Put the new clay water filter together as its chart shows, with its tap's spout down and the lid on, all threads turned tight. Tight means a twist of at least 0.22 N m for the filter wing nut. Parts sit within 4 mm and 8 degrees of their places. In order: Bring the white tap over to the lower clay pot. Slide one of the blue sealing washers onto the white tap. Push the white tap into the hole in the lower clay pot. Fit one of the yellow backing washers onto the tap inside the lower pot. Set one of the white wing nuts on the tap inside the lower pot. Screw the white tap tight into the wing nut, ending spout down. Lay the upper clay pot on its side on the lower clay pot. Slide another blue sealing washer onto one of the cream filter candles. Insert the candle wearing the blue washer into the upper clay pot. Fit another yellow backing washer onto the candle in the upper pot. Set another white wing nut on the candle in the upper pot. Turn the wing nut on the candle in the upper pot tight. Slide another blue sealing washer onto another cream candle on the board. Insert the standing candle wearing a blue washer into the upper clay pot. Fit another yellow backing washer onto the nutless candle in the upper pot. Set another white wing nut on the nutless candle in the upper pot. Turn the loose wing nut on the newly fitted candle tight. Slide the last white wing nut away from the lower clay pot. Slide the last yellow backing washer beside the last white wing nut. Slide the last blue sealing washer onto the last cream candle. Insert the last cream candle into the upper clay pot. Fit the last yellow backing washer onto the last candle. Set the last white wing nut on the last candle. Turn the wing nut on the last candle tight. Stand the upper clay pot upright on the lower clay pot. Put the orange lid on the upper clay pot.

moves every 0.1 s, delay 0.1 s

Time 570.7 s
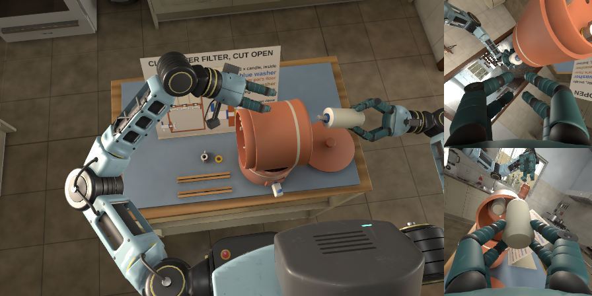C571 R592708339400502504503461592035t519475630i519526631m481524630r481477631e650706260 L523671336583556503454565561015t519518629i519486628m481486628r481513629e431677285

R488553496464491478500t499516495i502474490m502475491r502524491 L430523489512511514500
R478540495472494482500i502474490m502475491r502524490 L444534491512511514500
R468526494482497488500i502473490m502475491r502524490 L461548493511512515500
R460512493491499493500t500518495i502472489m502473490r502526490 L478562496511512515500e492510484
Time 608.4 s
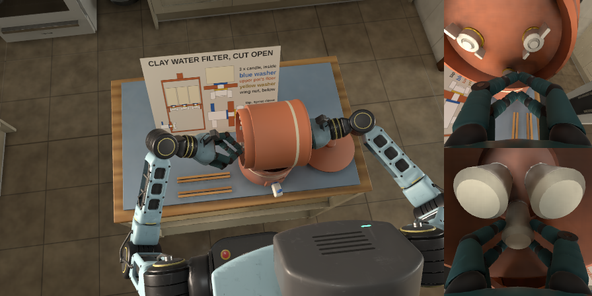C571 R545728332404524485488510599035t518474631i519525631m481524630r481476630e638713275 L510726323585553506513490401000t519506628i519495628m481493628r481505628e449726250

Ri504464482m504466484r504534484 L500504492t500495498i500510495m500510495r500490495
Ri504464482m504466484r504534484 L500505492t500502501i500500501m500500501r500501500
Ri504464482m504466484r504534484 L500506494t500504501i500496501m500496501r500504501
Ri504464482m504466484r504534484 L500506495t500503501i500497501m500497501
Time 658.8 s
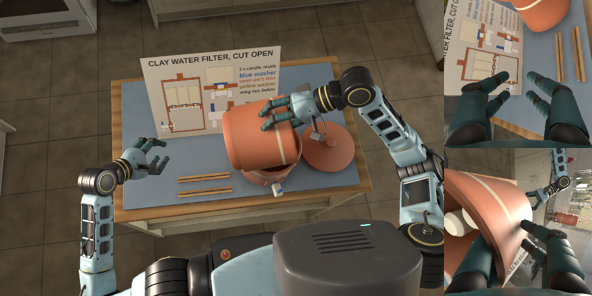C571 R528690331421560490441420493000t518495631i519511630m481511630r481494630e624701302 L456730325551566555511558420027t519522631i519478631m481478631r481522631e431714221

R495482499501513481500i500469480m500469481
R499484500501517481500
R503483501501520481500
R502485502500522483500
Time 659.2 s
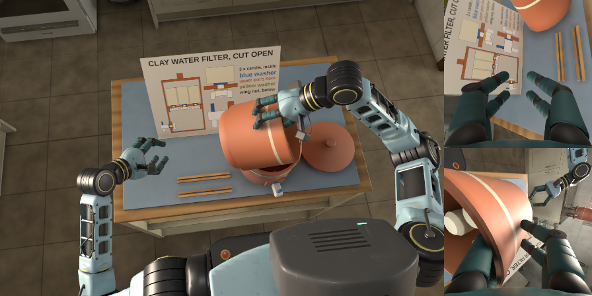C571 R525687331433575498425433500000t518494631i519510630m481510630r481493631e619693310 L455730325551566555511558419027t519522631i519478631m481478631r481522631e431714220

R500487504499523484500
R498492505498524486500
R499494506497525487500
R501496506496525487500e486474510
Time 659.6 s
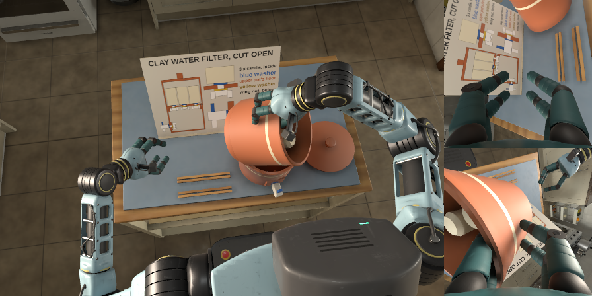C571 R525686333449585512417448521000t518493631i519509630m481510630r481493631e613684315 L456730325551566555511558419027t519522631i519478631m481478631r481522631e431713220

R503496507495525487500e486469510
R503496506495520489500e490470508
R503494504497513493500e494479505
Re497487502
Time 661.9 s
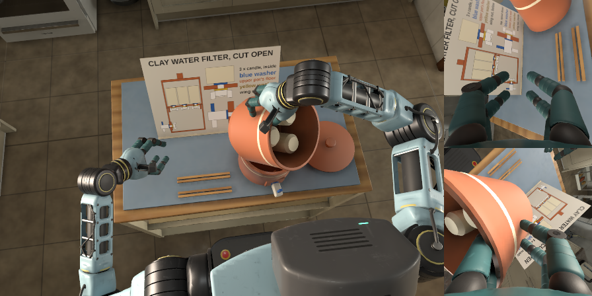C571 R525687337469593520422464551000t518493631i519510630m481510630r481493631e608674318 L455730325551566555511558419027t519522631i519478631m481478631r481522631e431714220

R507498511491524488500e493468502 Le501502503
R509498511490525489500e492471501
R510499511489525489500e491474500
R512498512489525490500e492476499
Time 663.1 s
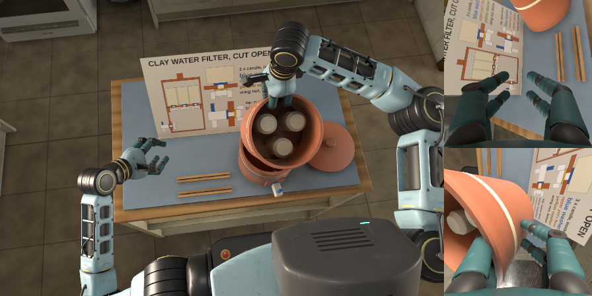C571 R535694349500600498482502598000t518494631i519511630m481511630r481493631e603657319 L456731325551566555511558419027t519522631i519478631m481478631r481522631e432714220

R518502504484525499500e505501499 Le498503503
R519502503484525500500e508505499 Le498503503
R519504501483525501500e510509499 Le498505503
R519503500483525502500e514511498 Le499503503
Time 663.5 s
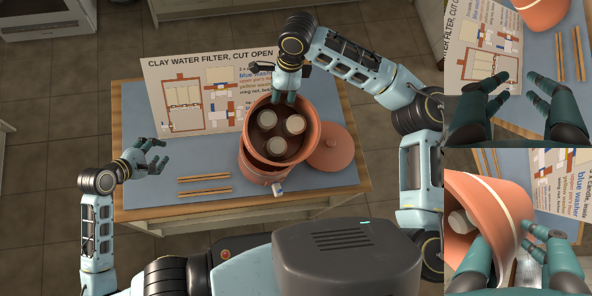C571 R540697351499599485510515598001t518495631i519511630m481512630r481494630e605657319 L455731325551566555511558419027t519522631i519478631m481478631r481522631e432714220

R520503498483525503500e517512498 Le500501504
R520504496484525504500e522513496 Le500501502
R520504495484525505500e525514494 Le500501502
R519504494484524507500e527514493 Le500501503
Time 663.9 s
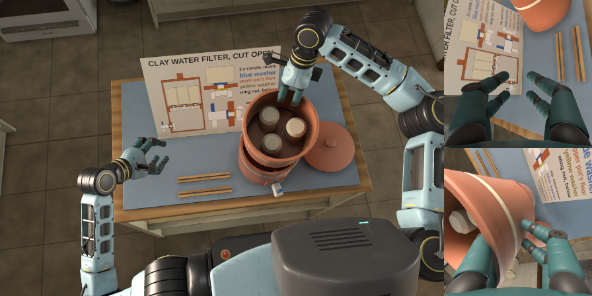C571 R546700351490596474536527589001t518495631i519512630m481513630r481494630e611660318 L455730325551566555511558419027t519522631i519478631m481478631r481522631e432714221

R518503493485522507500e526514490
R515501493487518507500e523512492
R511499494490513506500e517509493
Re510506496
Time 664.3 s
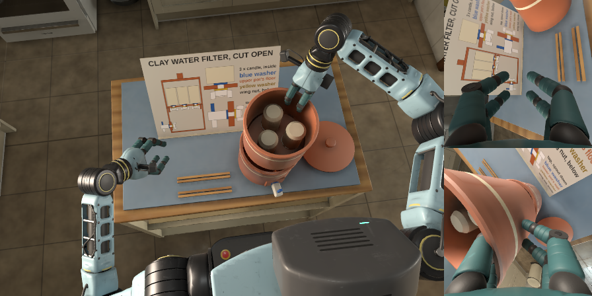C571 R551704349478592468555539574001t518496631i519513630m481513630r481495630e620664315 L456730325551566555511558419027t519522631i519478631m481478631r481522631e433715221

hold
R502493498493501505500
R501493498493500506500
R501493498493500507500
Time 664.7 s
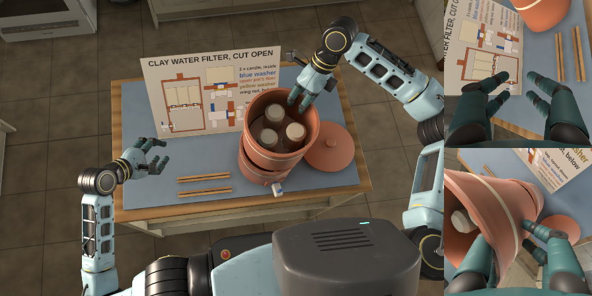C571 R552705349474591468559541569001t518496630i519513630m481514631r481495630e622665314 L456730325551566555511558419027t519522631i519478631m481478631r481522631e432715221

hold
R502494498494500506500
hold
R502494498494500505500
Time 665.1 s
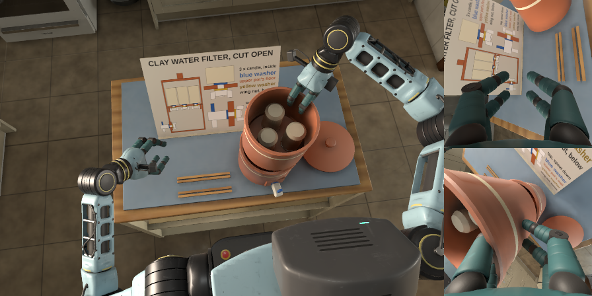C571 R552704349472590466558545568001t518496630i519513630m481514631r481495630e623666314 L456730325551566555511558419027t519522631i519478631m481478631r481522631e432715221

hold
hold
hold
hold
R501493498
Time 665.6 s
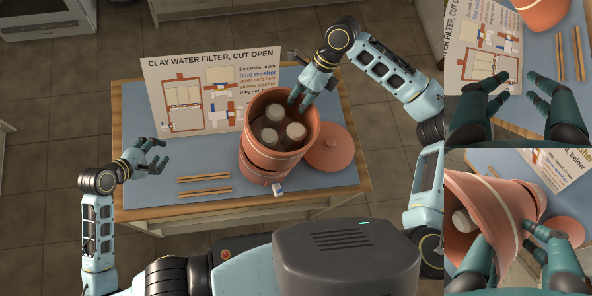C571 R552705349471589465557546568001t518496630i519513630m481514631r481495630e623666314 L456730325551566555511558419027t519522631i519478631m481478631r481522631e432715221

R500493497
R500493497495500505500
hold
hold
hold
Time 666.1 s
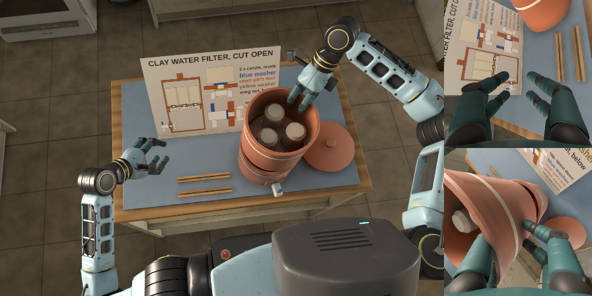C571 R552704348470588464557547568001t518496630i519513630m481514631r481495630e623666314 L456730325551566555511558419027t519522631i519478631m481478631r481522631e432715221

hold
R501495499496501502500
R501497500496502501500
R501499500
R501501499
R501501498
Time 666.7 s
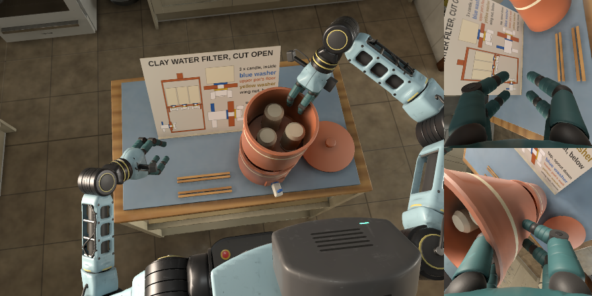C571 R552705349471589465559545567001t518496630i519513630m481514631r481495630e622666314 L456730325551566555511558419027t519522631i519478631m481478631r481522631e432715221

R501501497
R502501498496500504500
R502501498
R502501498e500499500
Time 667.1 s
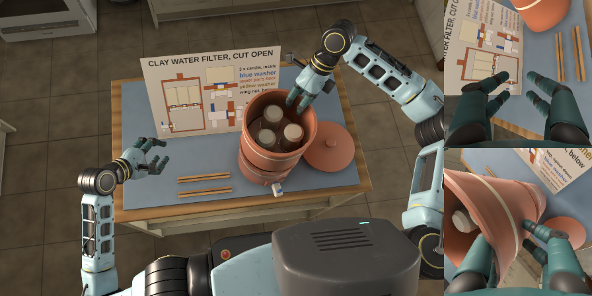C571 R552708349471589465559545567001t518496630i519513630m481514631r481495630e622667314 L456730325551566555511558419027t519522631i519478631m481478631r481522631e432715221

R501501498e499500500 Le497497501
R501501498e498498501
R501500498e498504501 Le498496502
R502501498e499503500
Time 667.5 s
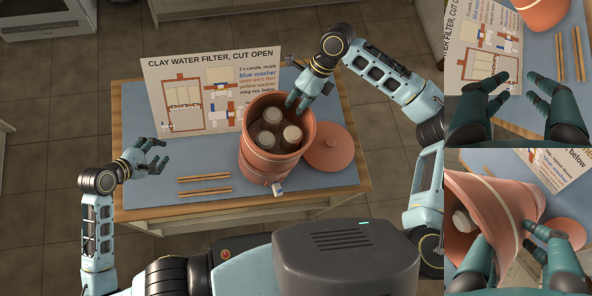C571 R552710349471589466559545567001t518496630i519513630m481514631r481495630e623667314 L456730325551566555511558419027t519522631i519478631m481478631r481522631e432714221

R502501498e498507500
R502501498e497507501
R502501498
R502502498
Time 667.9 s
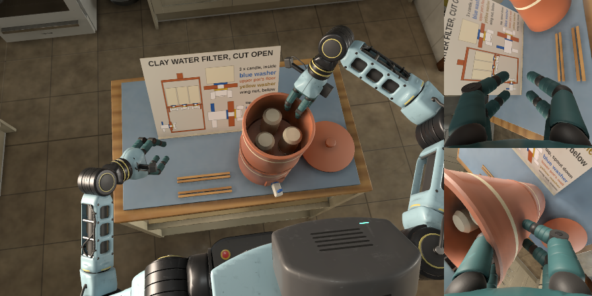C571 R552713349471589466559545567001t518496630i519514630m481514631r481495630e623668314 L456730325551566555511558419027t519522631i519478631m481478631r481522631e432714220

R501501498
R501501498
R501502498
R501504498
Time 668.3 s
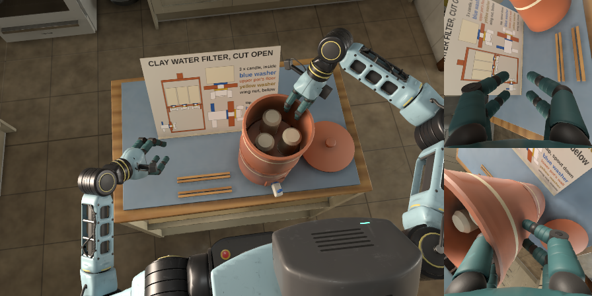C571 R552715349471589466559545567001t518496630i519513630m481514631r481495630e623669314 L456730325551566555511558419027t519522631i519478631m481478631r481522631e432714220

R501493499
hold
hold
hold
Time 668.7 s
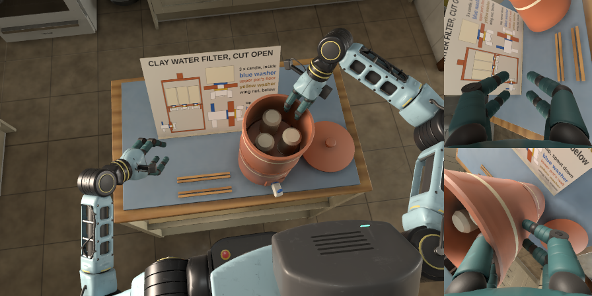C571 R552715349471589466559545567001t518496630i519513630m481514631r481495630e623670314 L456730325551566555511558420027t519522631i519478631m481478631r481522631e432714221

hold
hold
R501499496500500499500t500513492i500478489m500478489r500519488
Rt500502499i500496499m500496499r500503499
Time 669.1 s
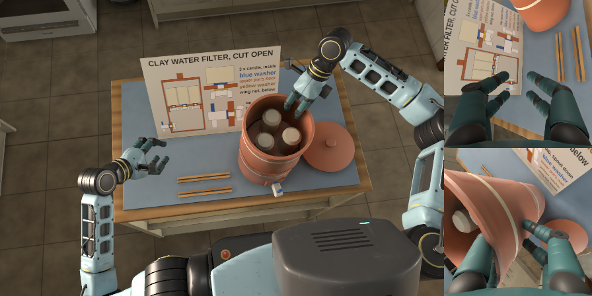C571 R552715349471589466559545567001t518496630i519513630m481514631r481495630e623670314 L456730325551566555511558419027t519522631i519478631m481478631r481522631e432714221

Rt500498500i500502500m500502500r500498500
Rt500496500i500504500m500504500r500497500
Rt500489500i500507500m500507500r500490500
Rt500477500i500521500m500520499r500477500
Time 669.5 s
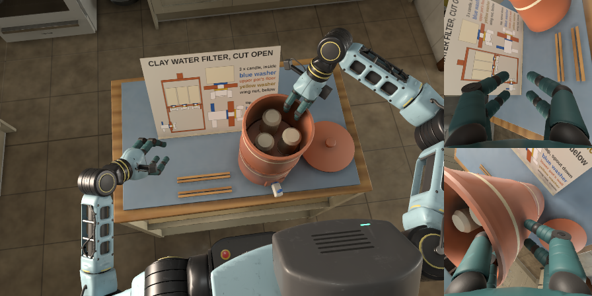C571 R552714349472590467559544568009t518492631i519518631m481518631r481492631e623669314 L456730325551566555511558420027t519522631i519478631m481478631r481522631e432714220

Rt500479500i500524499m500520499r500478500
Rt500486500i500512500m500511500r500485500
Ri500499500m500499500
hold
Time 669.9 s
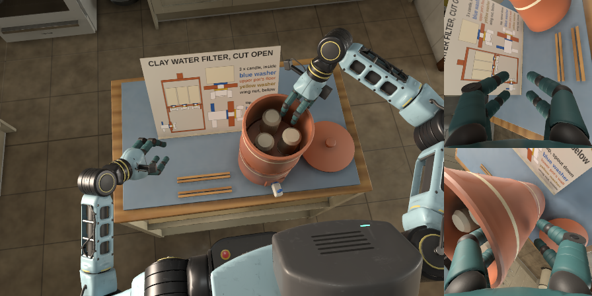C571 R552715349472590466559545567050t518471631i519537631m481536631r481471631e622669314 L456730325551566555511558420027t519522631i519478631m481478631r481522631e432714221

R500498498t500497500i500495500
R500493498t500497501r500499500
R500486498
R500475499t500496501
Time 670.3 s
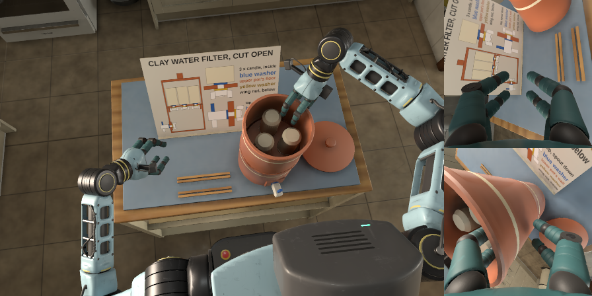C571 R552714348472590465559545567045t518470631i519532631m481532631r481470631e623669314 L456730325551566555511558420027t519522631i519478631m481478631r481522631e432714221

R499465499
R499459499
R501458498500501500500t500501499
R506462499499503499500
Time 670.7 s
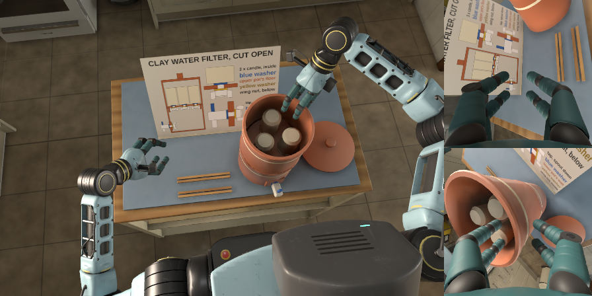C571 R552703348472590466559544567048t518467632i519531631m481532631r481469631e622666314 L456730325551566555511558420027t519522631i519478631m481478631r481522631e432714221

R515474499497508497500
R527494500494516494500t500501500e515494493
R540515501491524491500
R551533502489530488500
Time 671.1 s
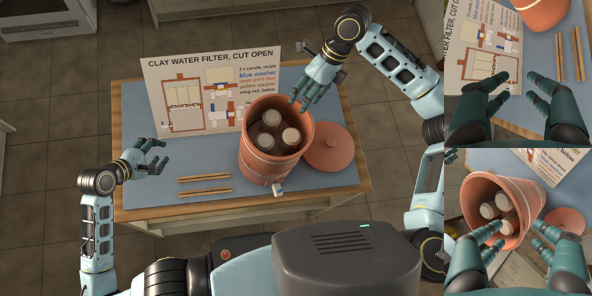C571 R556696349471589466568544559047t518469631i519531631m481532631r481469631e623662314 L455730325551566555511558420027t519522631i519478631m481478631r481522631e432714221

R556545500487534486500
R553554497486535485500
R548566493485536482500t500511500
R542580489484536480500t500530502
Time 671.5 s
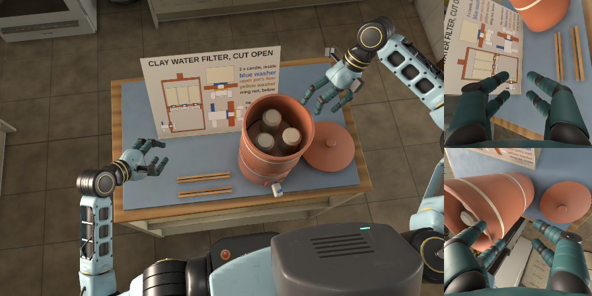C571 R571706349467587464587543524079t518436627i519531631m481532631r481469631e634665308 L455730324551566555511559420027t519522631i519478631m481478631r481522631e432713220

R537592486483536476500t502547506e515522486
R493487507502494504500t503531503i500513500m500513500r500487500e496495504 L503501505e500500500
Rt501495500
Rt500486500m500510500
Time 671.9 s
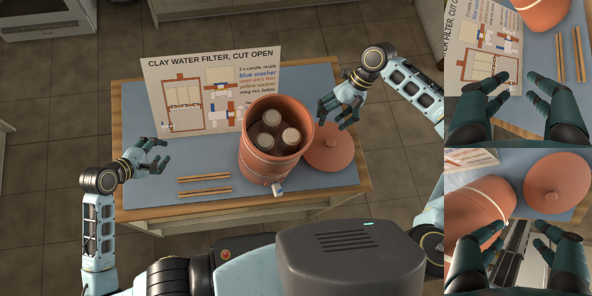C571 R579720349465586462593537499052t519469631i519537631m481537631r481464631e639672303 L457730326551567554511558419027t519522631i519478631m481478631r481522631e432714221

hold
hold
R504505499499501499500t500511500i500490500m500490500r500510500e498507501 Le497506504
R506515499497503497500t500504500i500494500m500495500r500506500e499509501
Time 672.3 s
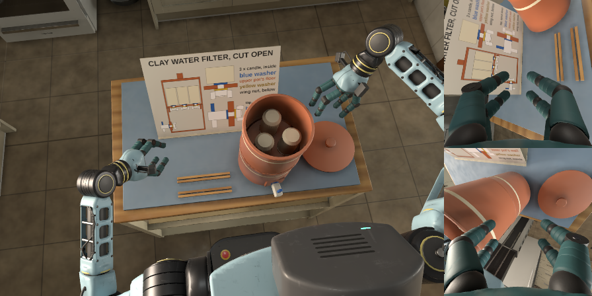C571 R575709349464586464589543513070t519457631i519543631m481543631r481457631e637667305 L455730324551566555511559420027t519522631i519478631m481478631r481522631e432713220

R510529494495507493500t500512499i500481498m500482498r500518498
R513540490493510489500t500505500i500495500m500495500r500505500
R518552487491513486500t500502500i500499500m500499500r500501500
R521560486490515484500t500510499i500487498m500486498r500514498
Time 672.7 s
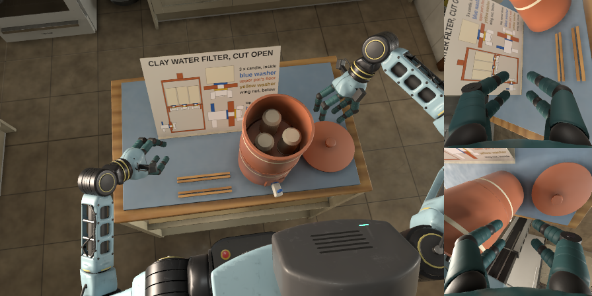C571 R578719348468586461593536503046t519469631i519531630m481531631r481469631e638670305 L456730325551566555511558420027t519522631i519478631m481478631r481522631e432715221

R522565487490516483500t500501500i500500501m500499500r500500501
R522565487491516482500
R521562487492516482500i500506501m500506501r500494501
R519556487493514484500i500503500e495515500
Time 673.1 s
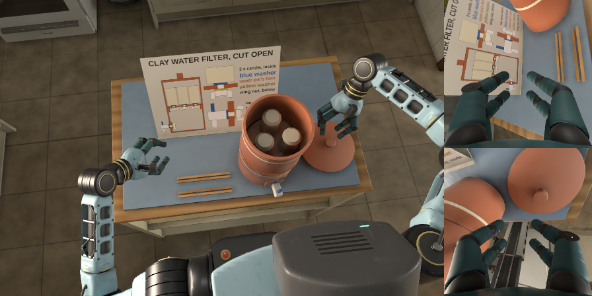C571 R585739344477587456597518483043t519470631i519529631m481529631r481471631e638676304 L456730325551566555511558420027t519522631i519478631m481478631r481522631e432715221

R515543489495511487500e495510501
R511530492497508491500
R506517495
hold
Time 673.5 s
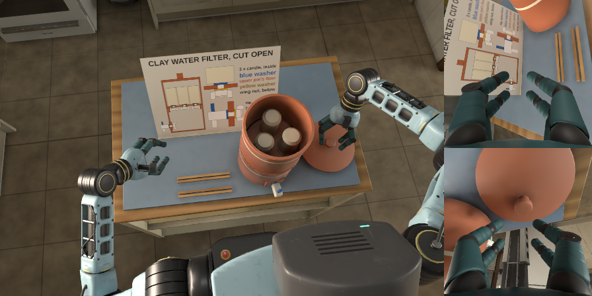C571 R590753341483587453596503471046t519470631i519531631m481531631r481469631e637680304 L456730325551566555511558420027t519522631i519478631m481478631r481522631e432715221

hold
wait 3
R500499500
R499499501
R499499502
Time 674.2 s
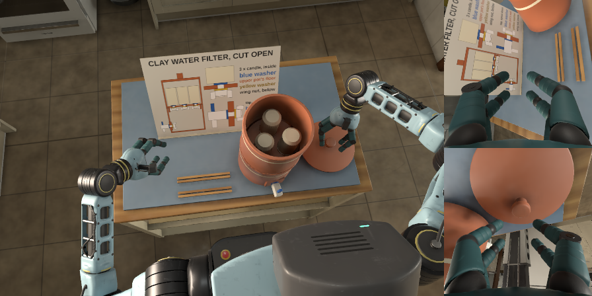C571 R590755340484587453595502470046t519470631i519531631m481531631r481469631e637681304 L456730325551566555511558420027t519522631i519478631m481478631r481522631e432715221

hold
hold
hold
hold
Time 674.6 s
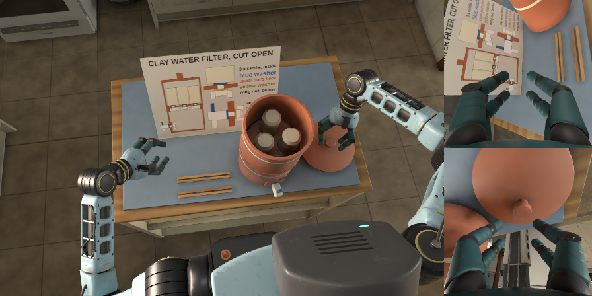C571 R590754341484587453595502470046t519470631i519531631m481531631r481469631e636681304 L456730325551566555511558420027t519522631i519478631m481478631r481522631e432715221

R503505498500501499500
R505511498499502498500
R506519498
R504524498499502499500
R502524498
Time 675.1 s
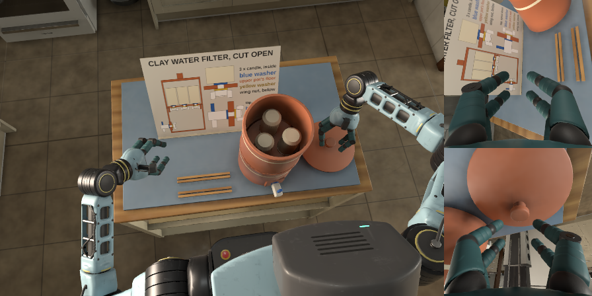C571 R591757341484587453595500468046t519470631i519531631m481531631r481469631e635682304 L456730325551566555511558420027t519522631i519478631m481478631r481522631e432715221

R501520498
R501512499
hold
hold
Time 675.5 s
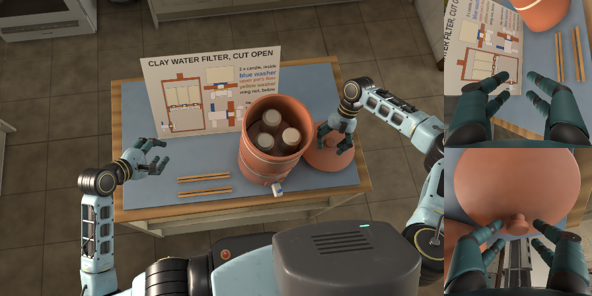C571 R592764340484586452595500467046t519469631i519531631m481531631r481469631e634685305 L456730325551566555511558420027t519522631i519478631m481478631r481522631e432715221

hold
hold
Rt500505500i500495500m500495500r500505500
hold
Ri500495500m500495500r500505500
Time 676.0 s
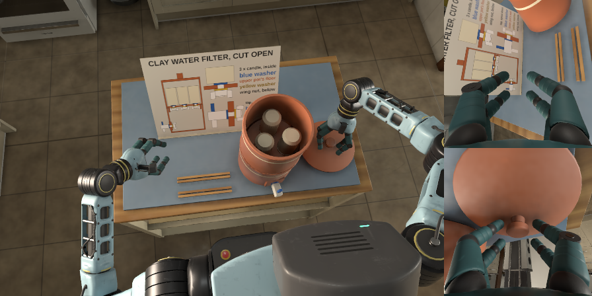C571 R592765341484587453595500467041t519472631i519529631m481529631r481471631e633685305 L456730325551566555511558420027t519522631i519478631m481478631r481522631e432715221

Rt500505500i500495500m500495500r500506500
Ri500495500m500495500r500506500
Rt500504500i500495500m500495500r500506500
Rt500504500i500495500m500495500r500506500
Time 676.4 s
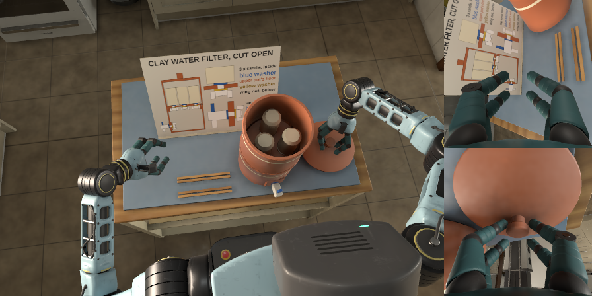C571 R592765341484587453595500467030t519477631i519523631m481523631r481478631e633685305 L456730325551566555511558420027t519522631i519478631m481478631r481522631e432715221

Rt500504500i500495500m500495500r500506500
Rt500499500i500495500m500495500r500506500
Rt500499500i500499500m500495500r500506500
Rm500495500r500506500
